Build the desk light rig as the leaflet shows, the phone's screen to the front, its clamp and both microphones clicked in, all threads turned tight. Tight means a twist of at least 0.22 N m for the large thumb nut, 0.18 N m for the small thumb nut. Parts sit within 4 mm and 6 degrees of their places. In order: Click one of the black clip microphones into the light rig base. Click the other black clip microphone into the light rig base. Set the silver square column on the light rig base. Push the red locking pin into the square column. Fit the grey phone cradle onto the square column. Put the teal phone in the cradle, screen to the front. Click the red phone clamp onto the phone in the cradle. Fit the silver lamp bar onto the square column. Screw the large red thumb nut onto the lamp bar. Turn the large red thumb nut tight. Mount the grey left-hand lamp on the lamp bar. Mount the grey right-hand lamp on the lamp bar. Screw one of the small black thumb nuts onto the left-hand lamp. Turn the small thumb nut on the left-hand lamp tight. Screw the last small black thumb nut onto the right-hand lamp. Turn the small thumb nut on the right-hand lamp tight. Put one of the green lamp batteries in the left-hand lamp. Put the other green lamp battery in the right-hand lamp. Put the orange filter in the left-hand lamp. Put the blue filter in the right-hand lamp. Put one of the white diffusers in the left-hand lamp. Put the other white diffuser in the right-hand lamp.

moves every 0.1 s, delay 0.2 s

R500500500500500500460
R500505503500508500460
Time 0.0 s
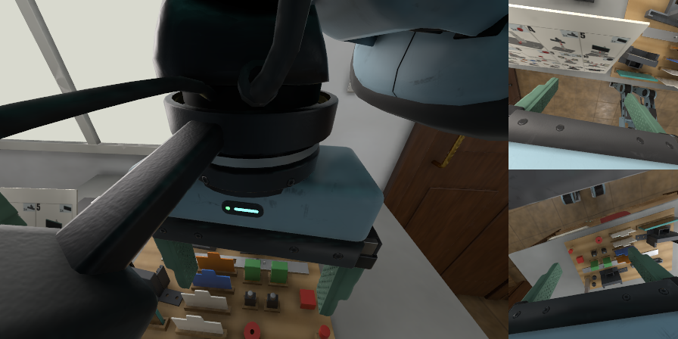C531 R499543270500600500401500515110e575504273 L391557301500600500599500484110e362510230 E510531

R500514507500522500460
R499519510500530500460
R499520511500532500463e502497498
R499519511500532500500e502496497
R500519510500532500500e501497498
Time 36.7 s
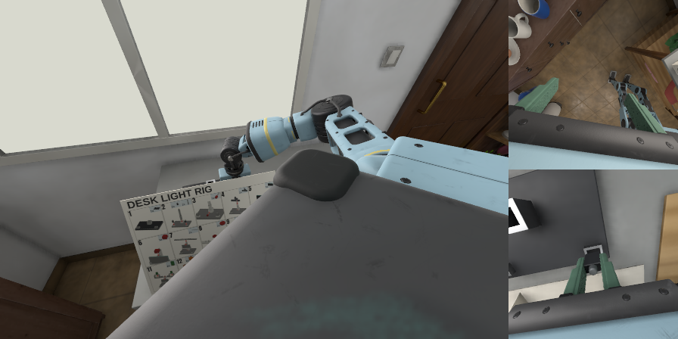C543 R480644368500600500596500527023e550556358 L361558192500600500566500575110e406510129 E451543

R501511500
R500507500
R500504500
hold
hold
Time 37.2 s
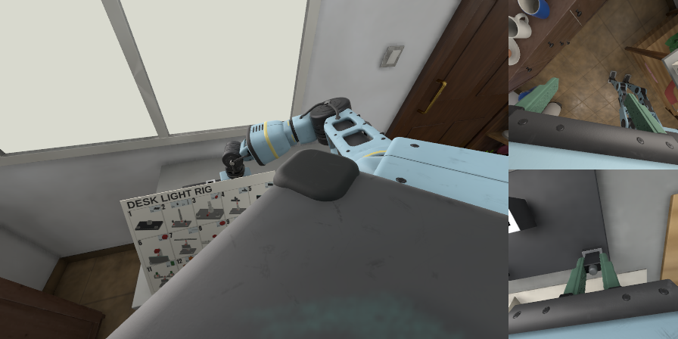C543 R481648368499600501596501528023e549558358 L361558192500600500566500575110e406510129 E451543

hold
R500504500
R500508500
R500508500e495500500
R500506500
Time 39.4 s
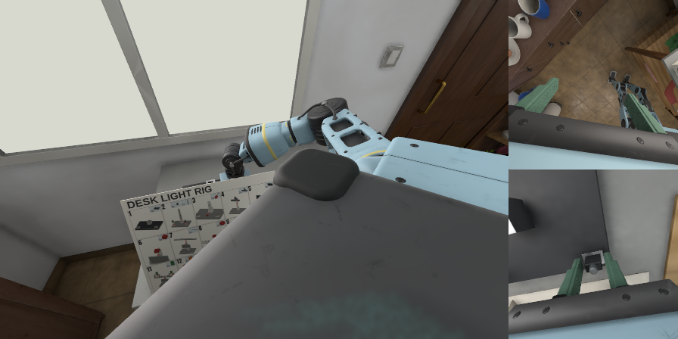C543 R480650369499600501596501528036e548558358 L361558192500600500566500575110e405510129 E451543

hold
hold
R501482500
R504465501
R519465504
R538476506
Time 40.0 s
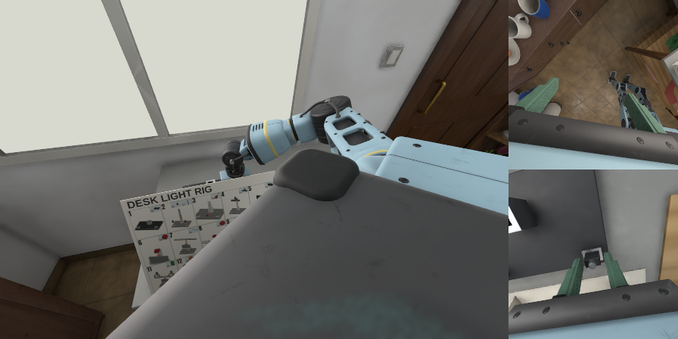C543 R481645369499600501596501528036e549557358 L361558192500600500566500575110e406510129 E451543

R547482508500501500500
R549485509
R550487509
R550486509499500499508
R550486510
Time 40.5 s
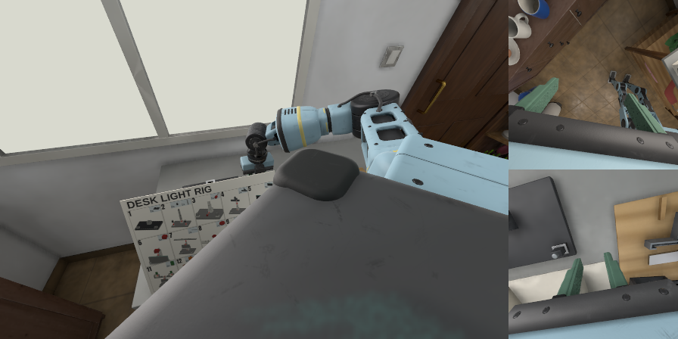C543 R503633373499600501596501527036e571551354 L361558192500600500566500575110e405510129 E451543

R550486510
R550487509500501500500
R550487509
R550486509e531503474
R550486509
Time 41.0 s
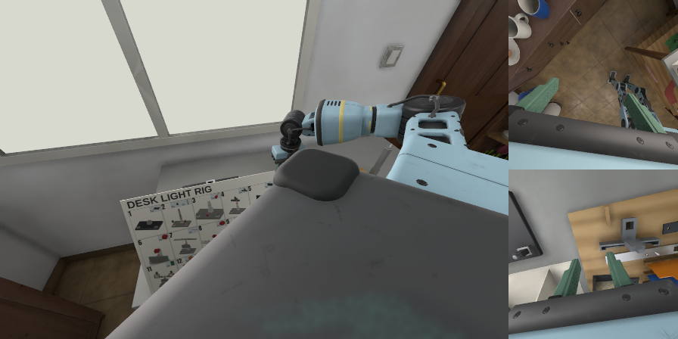C543 R531625379499600501596501526044e594549341 L361558192500600500566500575110e405510129 E451543

R550486510499501499500
R550486510
R550486509
R550486509e515503479
R551486510e512504482
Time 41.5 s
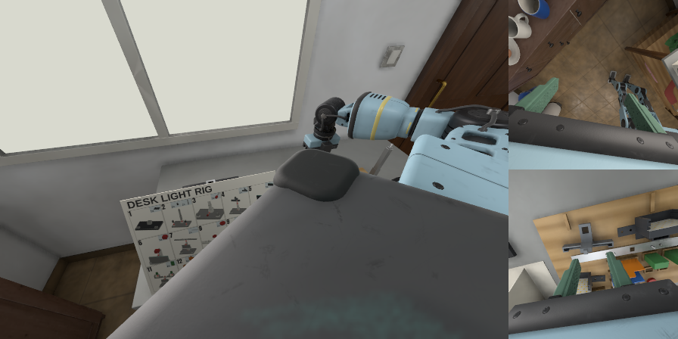C543 R559616384499600500597501526044e608550327 L361558192500600500566500575110e406510129 E451543

R551486510e510502484
R550486510e507500489
R550487510500501499500e505499492
R550486510e503499495
R550486509e502498496
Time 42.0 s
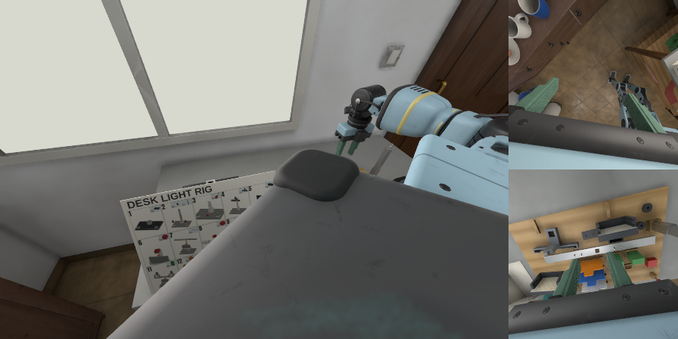C543 R587609390499600500597501525044e615551318 L361558192500600500566500575110e406510129 E451543

R550486509e500498500
R550486510e497497505
R549486510e494496511
R547487509500501499500e493494513
R538489507e492497514
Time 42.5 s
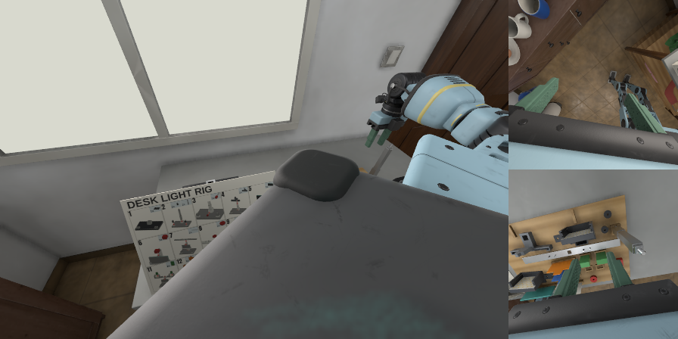C543 R615601395499600500597501525044e615550317 L361558192500600500566500575110e406510129 E451543

R527492506e492497513
R517495505
R510496502500500499500
R505499501
hold
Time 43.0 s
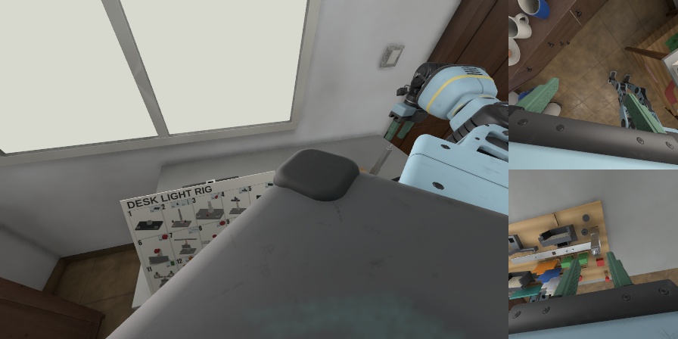C543 R631596398499600500597501524044e611548324 L361558192500600500566500575110e406510129 E451543

hold
hold
R500512499
R499524498501500500500
R499526499
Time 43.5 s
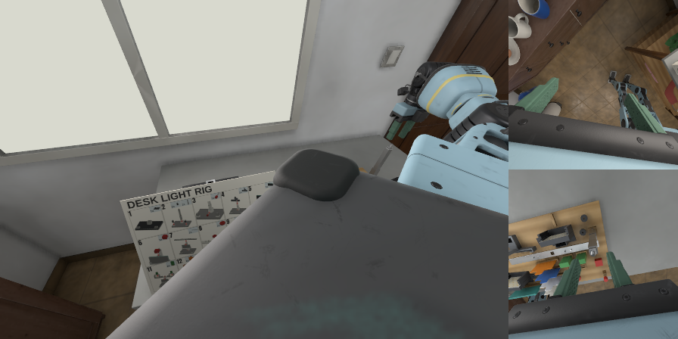C543 R632597399500600500597500524044e610547325 L361558192500600500566500575110e406510129 E451543

R500524499
R500524500
R500524500
R500521500
R500517500e499507501
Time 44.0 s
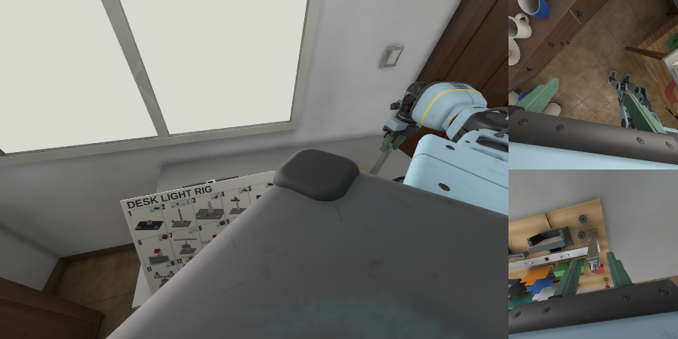C543 R632611398500600501597500524044e611550323 L361558192500600500566500575110e406510129 E451543

R500512500
R500508500
R500504500
hold
hold
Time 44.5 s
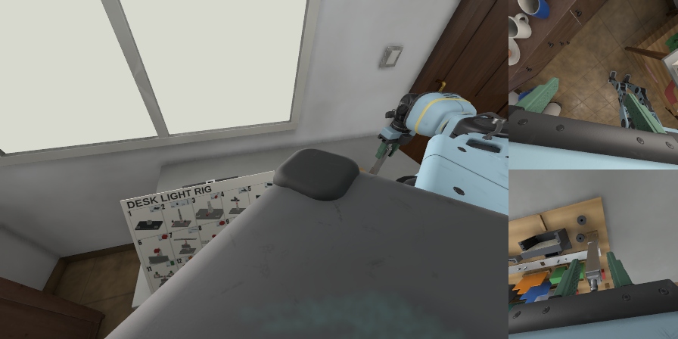C543 R631618398500600501597500524044e610553324 L360559192500600500566500575110e405510130 E451543

R500500500500500500460
R500500500500500500460
R500500500500500500460
R500500500500500500471
hold
hold
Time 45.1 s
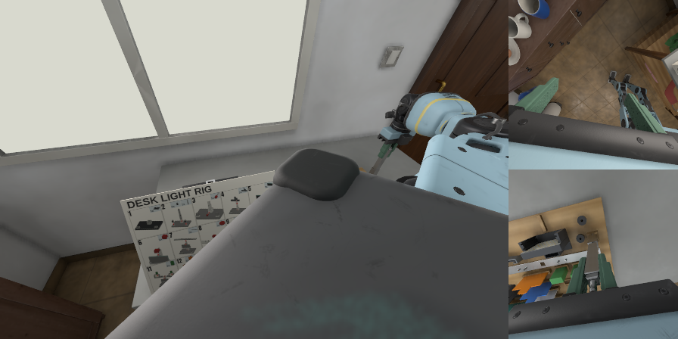C543 R631618398500600501597500524018e610553324 L361559192500600500566500575110e405510130 E451543

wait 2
R500482500
R498463500
R487456499
R475458498e506494491
R466462498e505496491
R461469498e503497495
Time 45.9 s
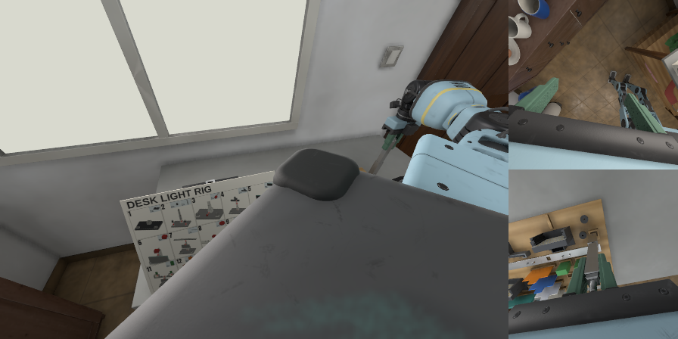C543 R629606398500600501597500524018e612549322 L361558192500600500566500575110e405510129 E451543

R455482497e502499496
R449495497e500502499
R447500497500499501500
R448502497
R448501496
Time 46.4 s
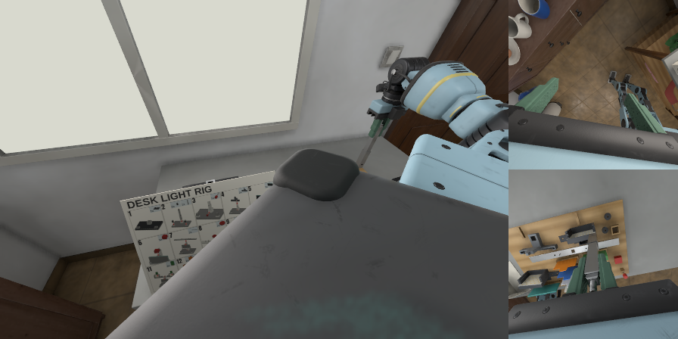C543 R607592396500600501597499524018e614548319 L361558192500600500566500575110e406510129 E451543

R447502496
R447502496
R448502496e488502517
R448502497
R448503497
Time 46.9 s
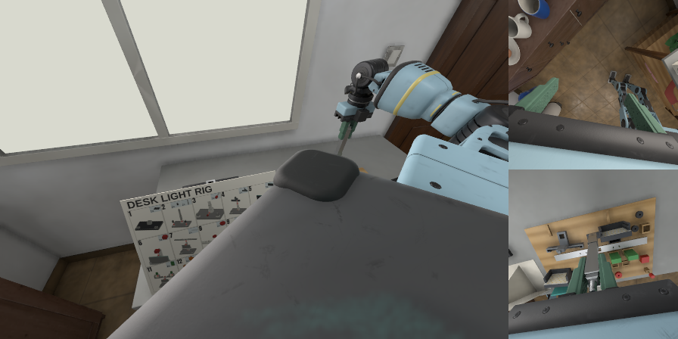C543 R578593393500600501597500525018e611547324 L361558192500600500566500575110e406510129 E451543

R449503496
R449502496500499500500
R449502496
R449503496
R448503497
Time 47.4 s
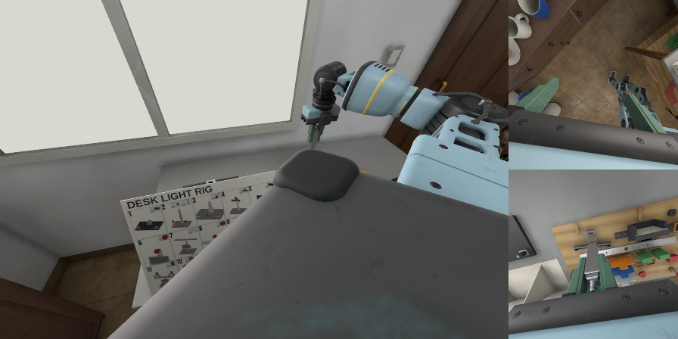C543 R549595391500600501597500525018e602547334 L361558192500600500566500575110e406510129 E451543

R448502497
R449502496
R449503496499499501500
R449503496e463496519
R448502497500500500500
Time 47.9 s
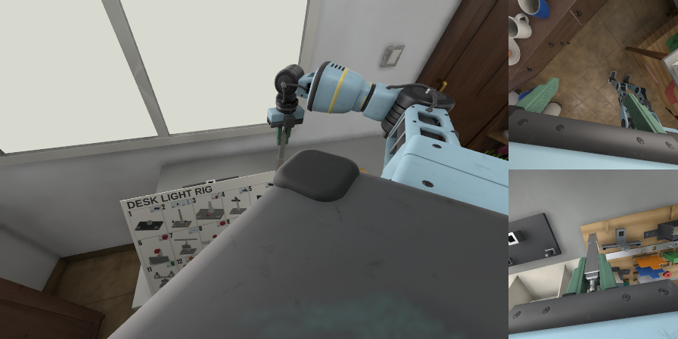C543 R521597389500600501597500526018e586547347 L361558192500600500566500575110e406510129 E451543

R448501497
R449504496
R449502497
R449502497
R449502496
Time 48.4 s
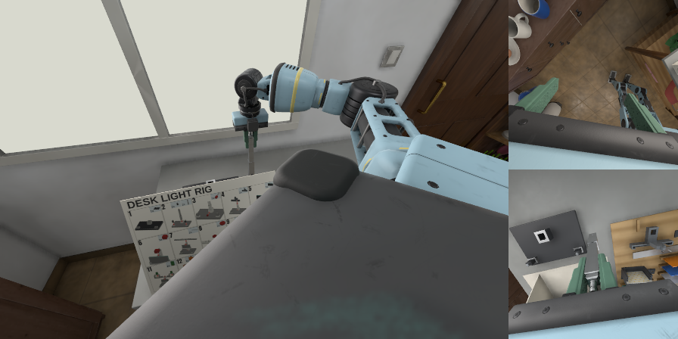C543 R492599387500600500597500526018e563546356 L361558192500600500566500575110e406510129 E451543

R449502496500499500500
R449502496
R452502497
R463502497
R474502498
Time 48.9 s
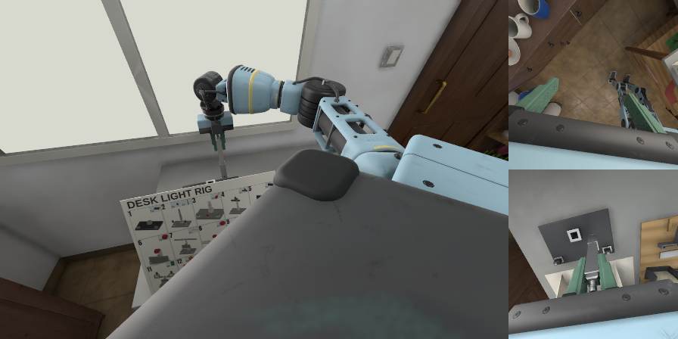C543 R463600384500600499596500527018e536547358 L361558192500600500566500575110e406510129 E451543

R486503499
R494504500
hold
hold
hold
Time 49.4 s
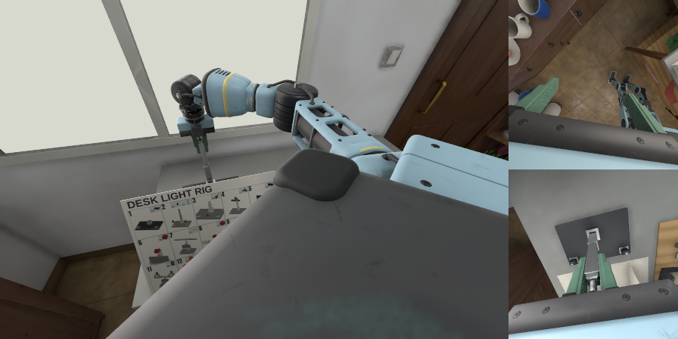C543 R450602383500600499596500527018e523548356 L361558192500600500566500575110e406510129 E451543

R501504499501500501500
R501509498501499501500
R501509499
R500505500
R500504500
